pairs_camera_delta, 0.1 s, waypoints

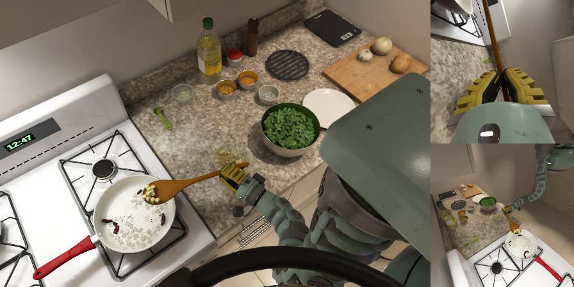R 30 87 920, -78 -54 32, 10 -61 -79, 6. Camera 935, -2 -55 -84

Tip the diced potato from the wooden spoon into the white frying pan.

position x=-20 y=+4 z=+1 rotation rx=-0.3 ry=+0.4 rz=+0.9 grip=-5
